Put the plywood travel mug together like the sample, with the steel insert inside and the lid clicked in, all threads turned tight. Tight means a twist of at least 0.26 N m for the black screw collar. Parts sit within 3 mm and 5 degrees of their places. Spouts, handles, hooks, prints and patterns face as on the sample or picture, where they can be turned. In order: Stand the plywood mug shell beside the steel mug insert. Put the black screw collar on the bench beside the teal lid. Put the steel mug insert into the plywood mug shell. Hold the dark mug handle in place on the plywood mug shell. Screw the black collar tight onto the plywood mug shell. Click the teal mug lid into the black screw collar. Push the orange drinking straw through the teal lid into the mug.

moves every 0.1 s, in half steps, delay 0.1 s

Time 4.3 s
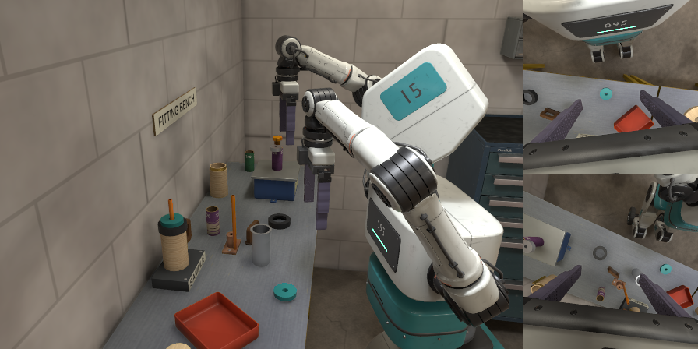C523 R520606566500600500510500400128e585573580 L532624476500600500509500400128e557572406

hold
R500496500 L500496500
R500484500e500484500 L500484500e500484500
R500470500e501468502 L500470500e500468500
R500458500e500458500 L500460500e500458500
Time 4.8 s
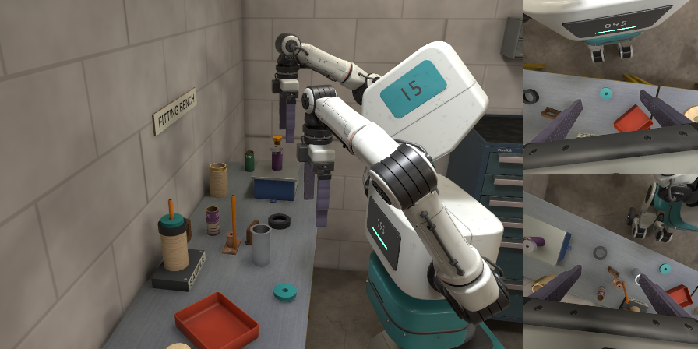C523 R520603566500600500510500400128e585572579 L532622476500600500509500400128e557571406

R500450500e498456497 L500450500e501458502
R500452500e498456497 L500450500e501458502
R500456500e499458498 L500454500e501458502
R500458500e500460500 L500460500e500460500
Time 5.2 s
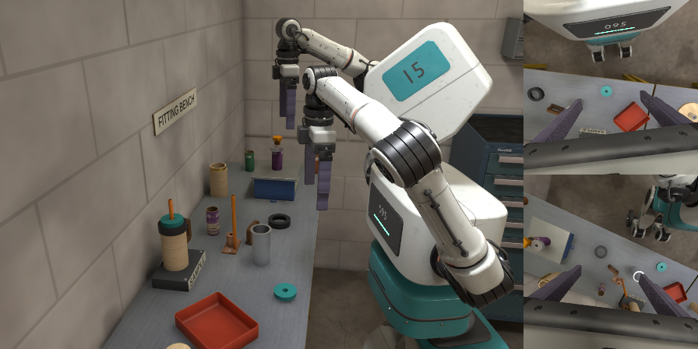C523 R520592566500600500510500400128e584562579 L532611475500600500509500400128e557561407

R500462500e500460500 L500462500e500460500
R500462500e500460500 L500462500e500460500
R500460500e500460500 L500460500e500460500
R500460500e500460500 L500460500e500460500
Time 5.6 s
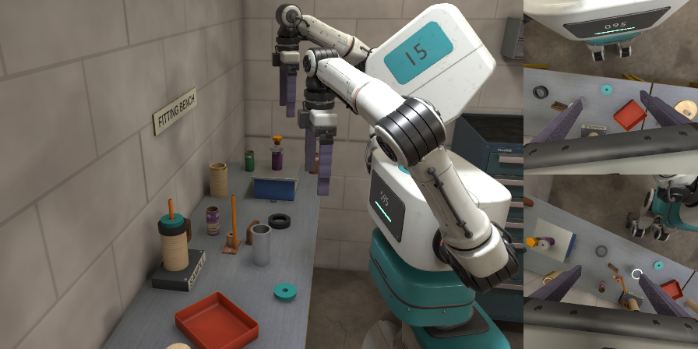C523 R520583566500600500510500400128e584553579 L532602475500600500509500400128e557552407

R500462500e501460502 L500462500e500460500
R500470500e503462505 L500470500e498460497
R500482500e504474507 L500482500e498470497
hold
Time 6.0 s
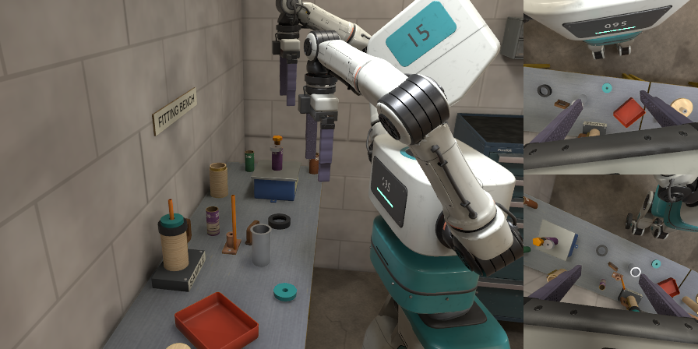C523 R520576566500600500510500400128e585545579 L532595476500600500509500400128e557543406

hold
hold
hold
hold
hold
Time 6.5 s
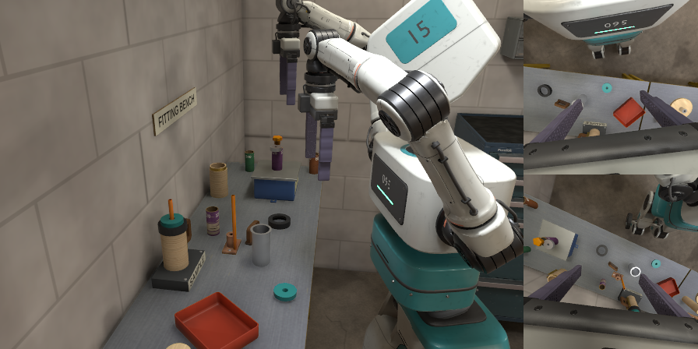C523 R520576566500600500510500400128e585543580 L532595475500600500509500400128e557542406

R502504499499502498500
R504510500496504498500
R508516498492508495500
R511524495490512495500e510506508
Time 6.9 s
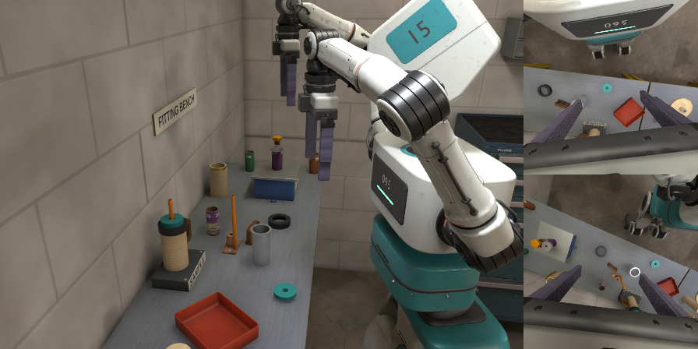C523 R521577565502600498507498400128e585544580 L532594475500600500509500400128e557542406

R515532493488516491500e513508511
R519538489484518489500e512512516
R524546485482522485500e514516519
R530550480477526481500e515518521
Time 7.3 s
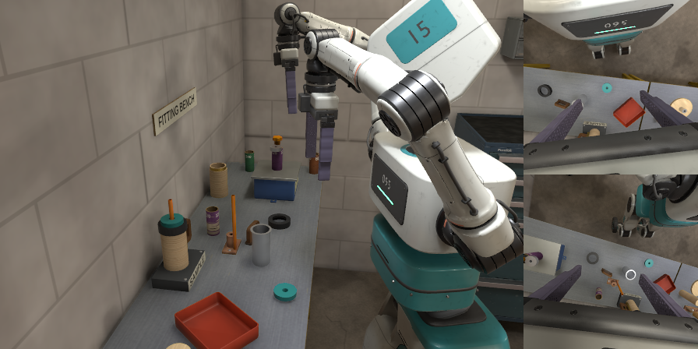C523 R524585563508599487494487401128e587546583 L532594475500600500509500400128e557542406

R534552472472530477500e517522525
R536554464472532473500e518524526
R541554456470534469500e517528527
R544550450467536464500e519534531
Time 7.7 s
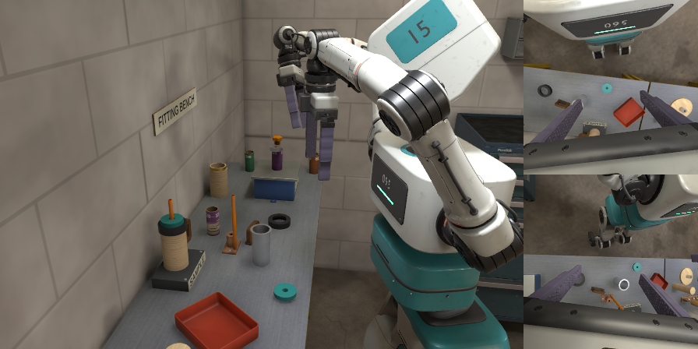C523 R532597556520591464467471410128e591551588 L532594476500600500509500400128e557542406

R544542445464538461500e520542532
R539534441461538458500e520550537
R531528439461538458500e519562542
R513520445463534466500e516576546
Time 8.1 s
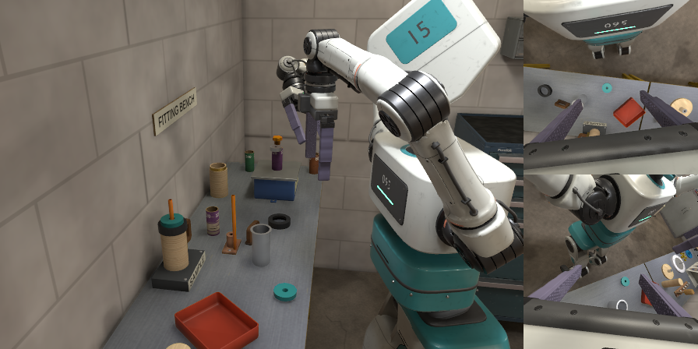C523 R541606544529568433434464434128e596560596 L532594475500600500509500400128e557542406

R491514459470526481500e507588547
R471512468475520494500e497592542
R456510473482516504500e483590534
R444504473487512513500e470588528
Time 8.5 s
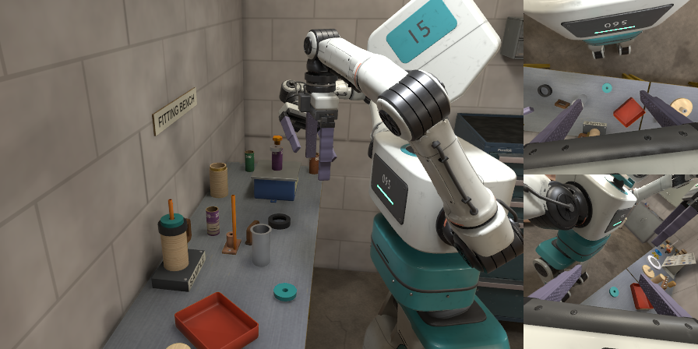C523 R538609535522547415418461457128e598578606 L532595476500600500509500400128e557542406

R436498468489508516500e454584521
R435492462490506518500e445574513
R438488456493504519500e439562507
R443488453495502519500
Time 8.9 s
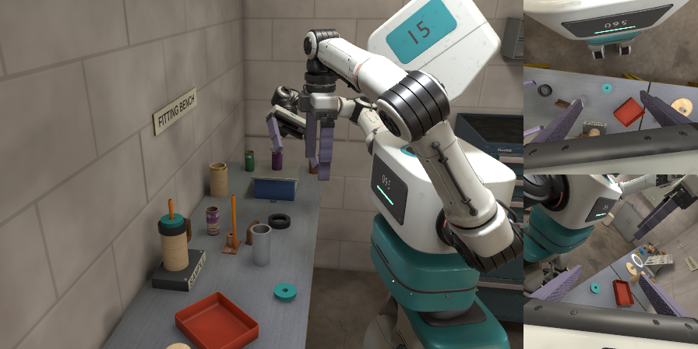C523 R525608527512542410422448466128e588597610 L532594476500600500509500400128e557542406

R450494453501498518500
R460504457508494516500e432524488 Le500500500
R467518464515490517500e435506486
R473532474525486518500e437494482 Le499498498
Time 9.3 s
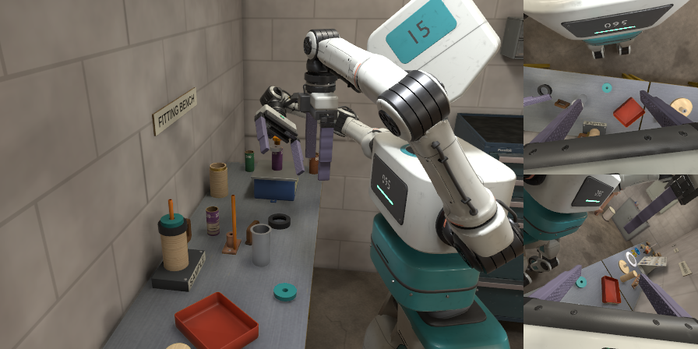C523 R515608517509546412430440461128e572606609 L532594476500600500509500400128e557542406

R478544487531484516500e444486480 Le499502498
R479550504537486515500e453482480
R479552515541486513500e457476479
R480550524541486513500e461468479
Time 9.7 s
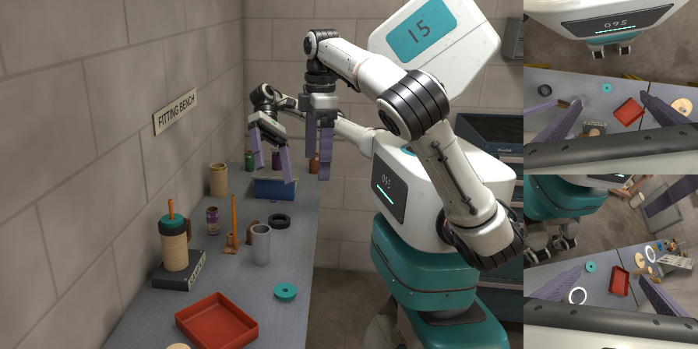C523 R509618516512568427443445439128e559604604 L532594475500600500509500400128e557542406

R476544533543488513500e471468483
R476534541543490513500e471464480
R475524543542492512500e477462481
R476516545538494509500e482460483
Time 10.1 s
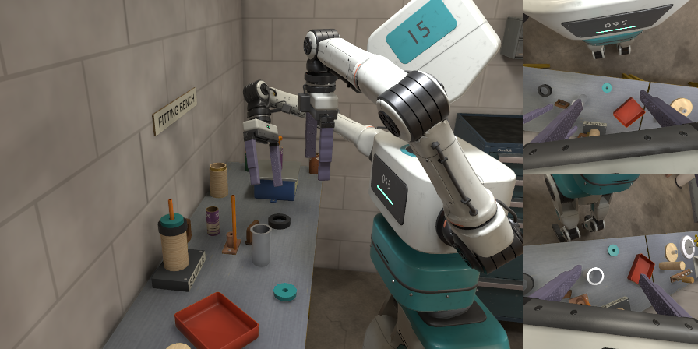C523 R504627523511588454454463419128e551596600 L532594475500600500509500400128e557542406

R475510548536496509500e485464483
R478504548534498510500e488466484
R480498545533500508500e491468485
R483492541527500507500e493470485
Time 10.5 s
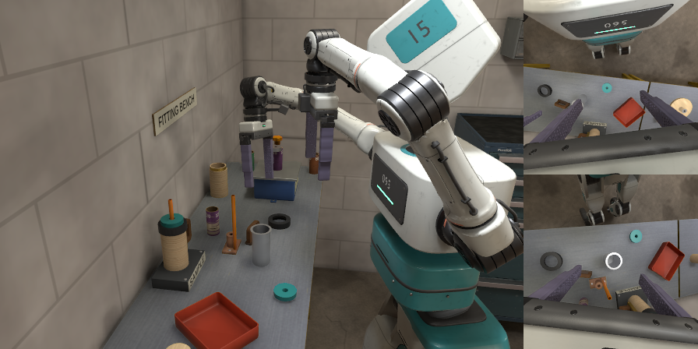C523 R499629534505598480458483411128e548588596 L532594476500600500509500400128e557542406

R486492534523500507500e498474489
R489492528519500505500e500478493
R491492524515502502500
R493494516511502503500
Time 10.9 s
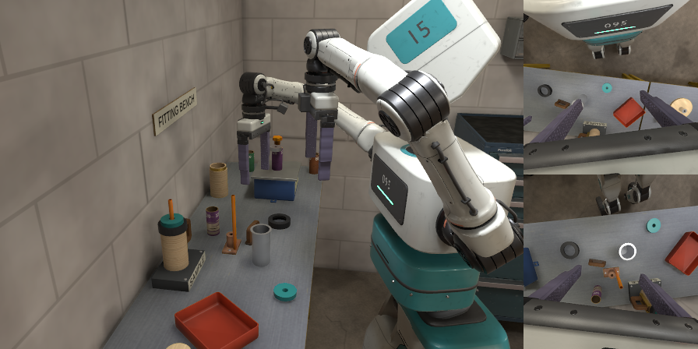C523 R496627541501600496459497409128e547582594 L532594476500600500509500400128e557542406

R496496509
hold
hold
hold
